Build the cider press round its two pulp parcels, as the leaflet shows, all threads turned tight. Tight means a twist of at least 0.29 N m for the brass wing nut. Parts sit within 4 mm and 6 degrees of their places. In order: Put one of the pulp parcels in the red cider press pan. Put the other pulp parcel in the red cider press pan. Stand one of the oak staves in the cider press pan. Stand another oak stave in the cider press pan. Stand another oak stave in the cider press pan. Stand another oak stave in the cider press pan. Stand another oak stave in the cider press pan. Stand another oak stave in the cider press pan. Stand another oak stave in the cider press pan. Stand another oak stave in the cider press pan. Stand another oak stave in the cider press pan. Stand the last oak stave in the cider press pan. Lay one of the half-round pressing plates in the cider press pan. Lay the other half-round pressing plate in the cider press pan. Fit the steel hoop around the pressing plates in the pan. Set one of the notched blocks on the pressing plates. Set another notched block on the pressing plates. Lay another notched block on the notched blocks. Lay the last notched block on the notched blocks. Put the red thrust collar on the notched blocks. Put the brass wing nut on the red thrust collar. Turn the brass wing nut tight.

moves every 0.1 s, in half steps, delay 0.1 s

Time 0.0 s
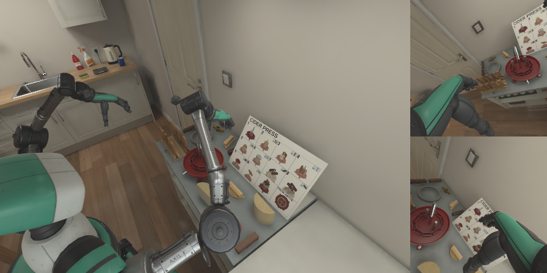C540 R498613392500600500560500580096t515488623i521606624m504606625r487607622l472604602e496613303 L391603422501600500440501420096t515512623i521394624m504394625r487393622l472396602e306603398

hold
B502501499
B506503497
B513507494
R501502504 L501502504 B520511490
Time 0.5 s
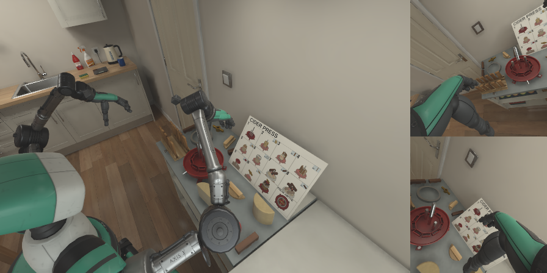C540 R498612392500600501560500580096t515488623i521606624m504606625r487607622l472604602e496613303 L391603423501600500440501420096t515512623i521394624m504394625r487393622l472396602e307603400

B527514487
B531516484
B535518483
B538520481
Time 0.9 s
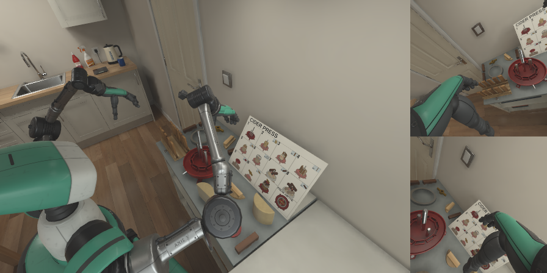C540 R504613400500600500563500578096t515488623i521606624m504606625r487607622l472604602e498613310 L398603435501600500437501422096t515512623i521394624m504394625r487393622l472396602e312603413

B540521480
B541521480
B540520481
B538519482
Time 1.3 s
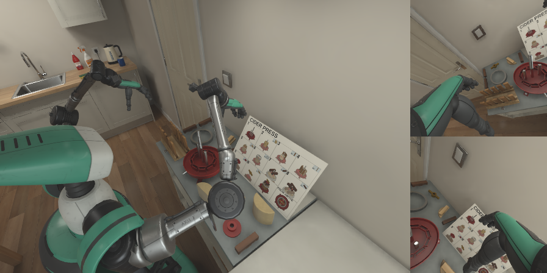C540 R512613411500600500567500574096t515488623i521606624m504606625r487607622l472604602e502613321 L409603452501600500433501426096t515512623i521394624m504394625r487393622l472396602e322603433

B534518483
B530516485
B525513487
B519510490
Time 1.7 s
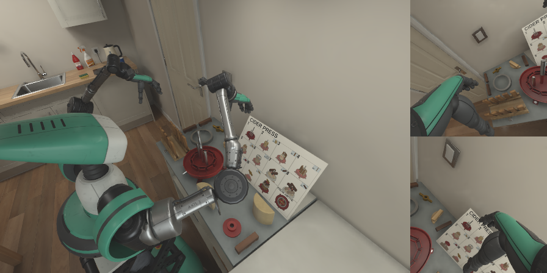C540 R520613420500600500570500571096t515488623i521606624m504606625r487607622l472604602e506613331 L419603465501600500429500429096t515512623i521394624m504394625r487393622l472396602e331603452

B512506494
hold
hold
hold
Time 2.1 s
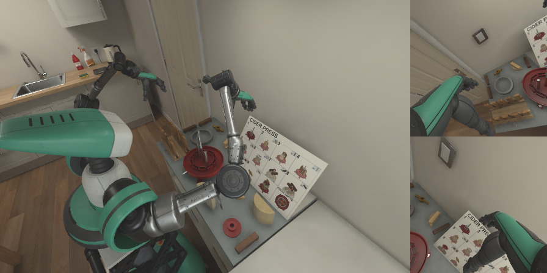C540 R523613422500600500571500570096t515488623i521606624m504606625r487607622l472604602e507613334 L422604470501600500428500430096t515512623i521394624m504394625r487393622l472396602e335603459

hold
hold
hold
hold
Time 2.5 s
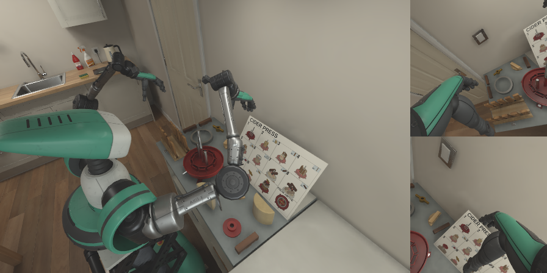C540 R523613422500600500571500570096t515488623i521606624m504606625r487607622l472604602e507613334 L422603469501600500428501430096t515512623i521394624m504394625r487393622l472396602e335603458

Li501500500r500508501l500501501
Li502500500m501500500r500538496l502520507
Lm502500500r502563471l505552499
Li502500500r502555450l507563471
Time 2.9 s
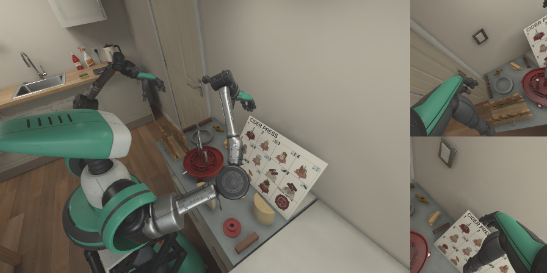C540 R523613422500600500571500570096t515488623i521606624m504606625r487607622l472604602e507613334 L422603469501600500428501430096t515512623i522395624m504394625r487417621l473407607e335603458

Lr502528451l505543452
Lr501505472
Ll501500484
Lr500500497l501500498
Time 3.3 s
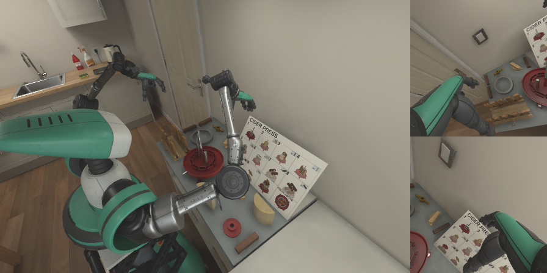C540 R523613422500600500571500570096t515488623i521606624m504606625r487607622l472604602e507613334 L422603469501600500428501430096t515512623i524395624m506394625r490460569l478462563e335603458

Lr500500498l501500498
Ri501500500r500492501l500499501 Ll500499497
Ri502500500m501500500r500462496l502480507
Rm502500500r502437471l505448498
Ri502500500m502500500r502445450l507437471
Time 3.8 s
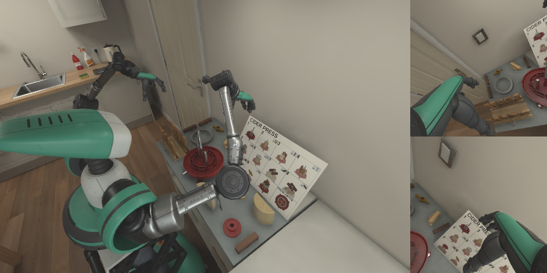C540 R523613422500600500571500570096t515488623i522605624m504606625r487582621l473593607e507613334 L422603469501600500428501430096t515512623i524395624m506394625r490460566l479461560e335603458

Rr502472451l505457452
Rr501495472
Rl500500481
Rr500501497
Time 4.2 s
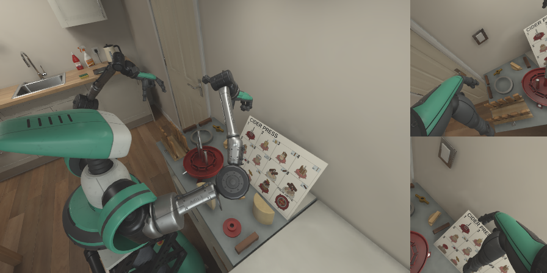C540 R523613422500600500571500570096t515488623i524605624m506606625r490540569l478538563e507613334 L422603469501600500428501430096t515512623i524395624m506394625r490460566l479461560e335603458

Rr500500498 L507508485t500495501i500509501m500506500
L521526463498498499500t500489501i500514501m500511500
L539548436t500489501i500514500m500512500
L552562418498498499500t500487500i500511500m500512500
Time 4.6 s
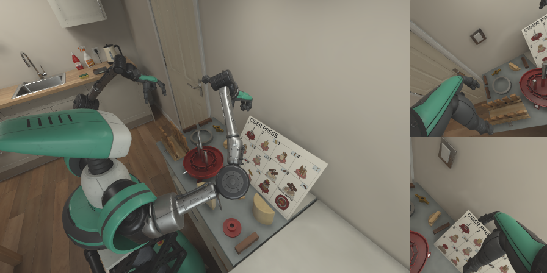C540 R523613422500600500571500570096t515488623i524605624m506606625r490540566l478538560e507613334 L425607464501600499429500430086t515505624i524406626m506402625r490460566l479461560e336603459

L558570407498498499500t500489500i500505500m500511500e535486506
L559572403497498497500t500494500i500504500m500505500e543480505
L559572400497498497500i500501500m501500500
L560572402497496495500t500493500i500505500m500502500r500500499l500500499
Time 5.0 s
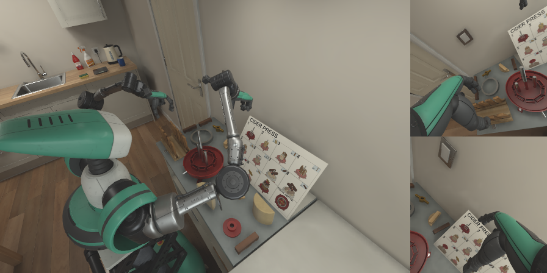C540 R523613422500600500571500570096t515488623i524605624m506606625r490540566l478538560e507613334 L436621446502600498430500429065t515494624i524414625m506413625r490460566l479461560e342601460

L560574402495496496500t500498500i500501500r501500500
L559572403495496496500t500494500i500503500m500504500r500500499e590474496
L559572403497496497500t500502500i500498500m500501500r500500501e600472488
L558572402498496496500e609476480
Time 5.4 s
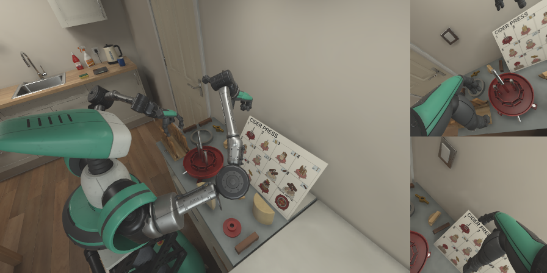C540 R523613422500600500571500570096t515488623i524605624m506606625r490540566l478538560e507613334 L448635427504600496432500427059t515489624i524416625m506415625r490460565l478461559e358596460

L559574400497496495500e617486474
L560572402497496495500e619492465
L559574403495496496500e620498455
L558574402
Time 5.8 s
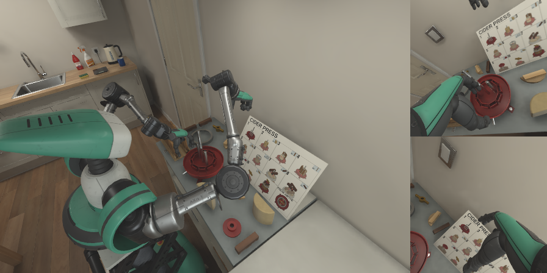C540 R523613422500600500571500570096t515488623i524605624m506606625r490540566l478538560e507613334 L460650407507600495434500425062t515492624i524415625m506415625r490460566l478461559e382592455

L558570402497498495500
L558572402
L551564412498498496500
L541552430497498497500e569524441
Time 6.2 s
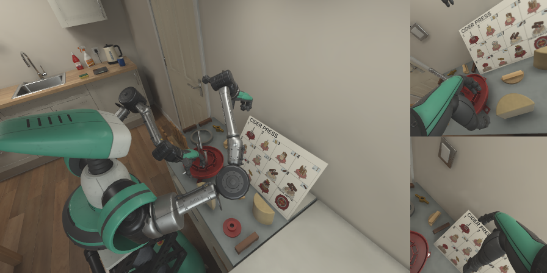C540 R523613422500600500571500570096t515488623i524605624m506606625r490540566l478538560e507613334 L471662390508599493435500424062t515492624i524415625m506415625r490460566l478461559e405595443

L526532457497498497500e539512460
L511514481
hold
hold
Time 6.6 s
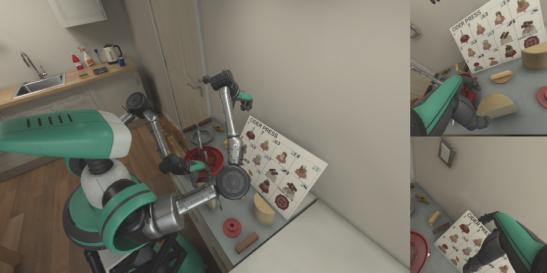C540 R523613422500600500571500570096t515488623i524605624m506606625r490540566l478538560e507613334 L477670380509599492436500423062t515492624i524415625m506415625r490460566l478461559e415598434

hold
hold
L499522504
L498544509501500498500t500497500i500503500m500503500
L496552507t500491500i500508500m500508500e509534511
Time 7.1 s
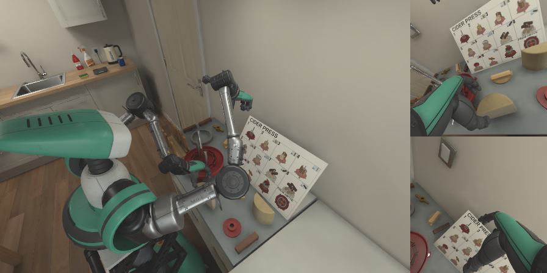C540 R523613422500600500571500570096t515488623i524605624m506606625r490540566l478538560e507613334 L477671380510599492436500423062t515492624i524415625m506415625r490460566l478461559e415599434

Re500502500 L499542504t500488500i500512500m500512500e511544512
L499528502t500489500i500512500m500512500e509538508
L500512500t500490500i500512500m500512500
Lt500491500i500499500m500505500
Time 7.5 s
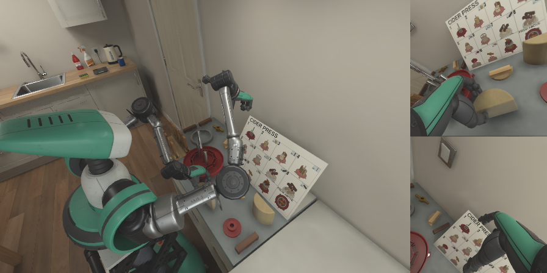C540 R523613422500600500571500570096t515488623i524605624m506606625r490540566l478538560e507613334 L477680382510599492436500423041t515481624i524425625m506426625r490460566l478461559e417606436

Lt500503500m500505500
L498502499500502500500t500496499i499506499m500503499r500500499
Lt500486497i499514498m500509497r500500497l501500498
L500500500t502473492i498517497m500512495
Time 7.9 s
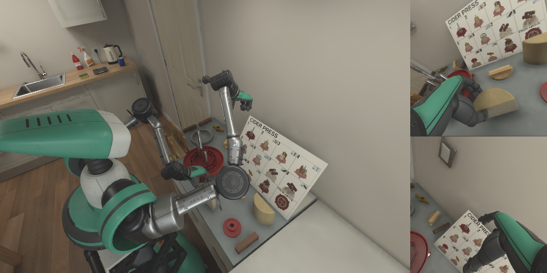C540 R523613422500600500571500570096t515488623i524605624m506606625r490540566l478538560e507613334 L477680381510599492436501423038t515480625i524424626m506430626r490460566l478461559e417607436

Lt502471491i498516496m500512495r500500497l501500497
Lt502470490i498516496m499512495r500500497
Lt502471491i499517496m499513495r500500497l500500498
Lr500500497l500500498
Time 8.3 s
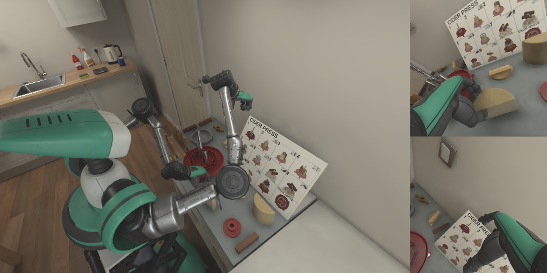C540 R523613422500600500571500570096t515488623i524605624m506606625r490540566l478538560e507613334 L477681382510599492436501423033t515478624i524427626m506433625r490460562l479461556e417607436

L500498497r500500497l500500498
hold
Lr500499497l500499498
L498498499
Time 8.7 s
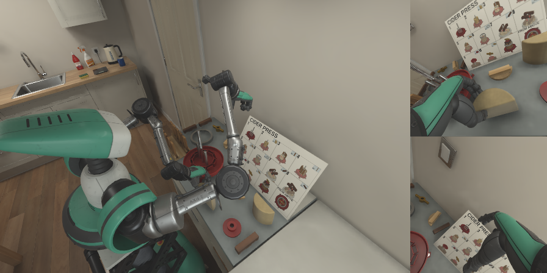C540 R523613422500600500571500570096t515488623i524605624m506606625r490540566l478538560e507613334 L477681381510599492436501424033t515478624i525427626m506433625r490460559l479460554e417607436

hold
Lt504471491r500499499l500499498
R487502497500510500500t500505501i500492501m500494500
R461506493502530501500t500511501i500486501m500489500
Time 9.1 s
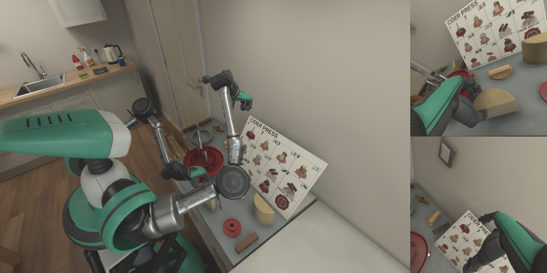C540 R523613422500600500572500570096t515488623i524605624m506606625r490540566l478538560e507613334 L476681381510599492436501424033t514478624i525427626m506433625r490459557l478459552e417607436

R438514486502552501500t500511501i500486501m500488500e496480499 L498484499r499499499
R420522479502566501500t500513500i500489500m500488500e491456498 L497460500500504500500
R419530468502574501500t500511500i500496500m500489500e484444497 L493446502500520500500
R426536460500578503500t500506500i500496500m500495500e481440497 L488450505499546502500
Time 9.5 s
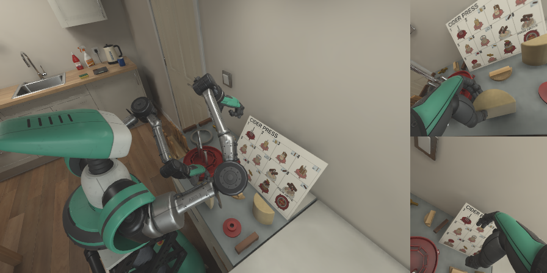C540 R510616419499600502592500540073t515502624i524588626m506592625r490540566l478538560e506609334 L476676381510599492434501425033t515478624i525427626m506433625r490458556l478459551e417606436

R438544452502578504500i500501500m500499500e476428488 L483464514499564504500
R452552443502578504500t500508500i500496500m500497500r500500499l501501499e470418477 L482466527497572503500
R468552436502580501500t500502500i500499500m500498500r500500499e468424476 L484470534497574503500
R484552436502580501500t500507500i500497500m500496500e472442481 L486476535500574503500
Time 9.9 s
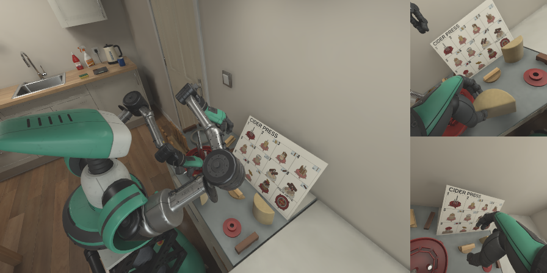C540 R499626409499600504599501487062t515510624i524586626m506587625r490540566l479539560e502596331 L473669384504599488409499460033t515478624i525427626m506433625r490458556l478459551e405602447

R495548438503580500500t500498500i500500499m500499500r500500501e475454486 L491482532503574503500
R505554433503578500500i500500499r500500501e477460481 L495486527505574504500
R514562422503578500500i500501500e482466472 L496488526505574504500
R524568413504580501500t500498500e487474463 L496488526503574503500
